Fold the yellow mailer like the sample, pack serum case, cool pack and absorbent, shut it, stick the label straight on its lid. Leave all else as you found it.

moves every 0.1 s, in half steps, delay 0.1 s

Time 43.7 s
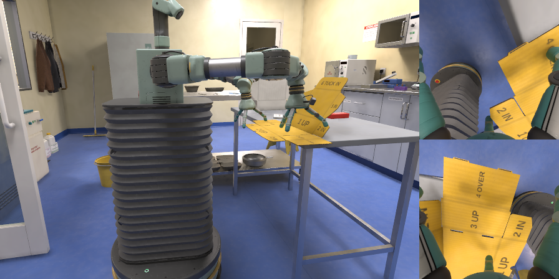C514 R586558511507599487401508513142t500391627i595555629m404555629e547493460 L554571616513599502598487514142t500600634i596445628m405445629e499496664

R347480474516462500500 L538432482503492510500t500505497
R350486484516464500500 L580444470504486516500t500510493
R355496507514468498500 L615456459507480521500t500510493
R364510534510476497500 L629464455507478523500
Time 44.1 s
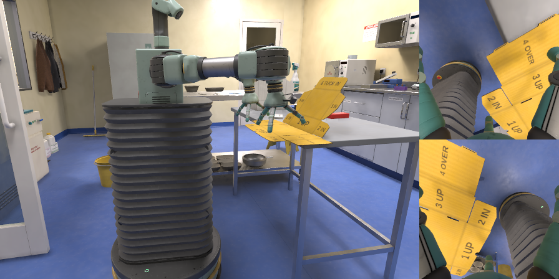C514 R564555508510599497401509494142t500391627i595555629m404555629e541494443 L560562614508600504598491518142t500604631i596445628m405445629e502491661

R374522565507484495500 L631472454511476523500
R385530586503492493500 L623480458513474522500
R401532595503496492500 L611488459517474518500
R411532594503500492500 L599496459520476515500
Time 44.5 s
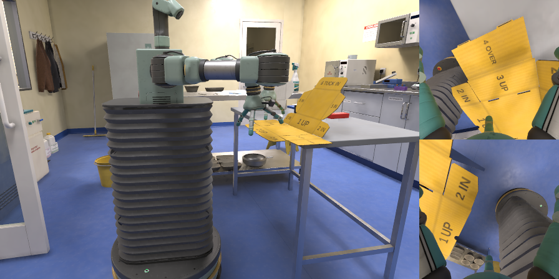C514 R545559517513599502402513486142t500391627i595555629m404555629e542497444 L579559607494599509595503530142t500608627i596445628m405445629e521487640

R413532596503500490500 L577500448522480509500
R409536598503500490500 L553502432523486505500
R408542602503500490500 L529506421526492500500
R410550602503500490500 L511510422532496497500
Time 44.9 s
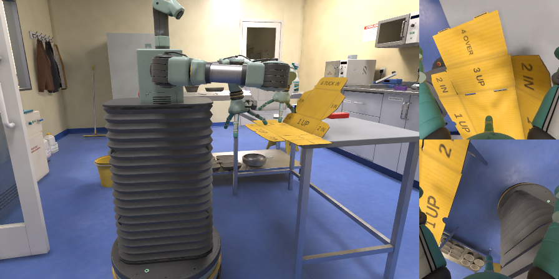C514 R532564532518598502403519486142t500391627i595555629m404555629e548502464 L591559599487597519591505540142t500608627i596445628m405445629e533489615

R429568591503500492500e498546640 L501512441532498495500
R453586576503500492500e494536610 L497510466528498496500
R478598558501500494500e491532578 L496510488524498497500
R499598547501498494500e490526558 L496510501522500497500
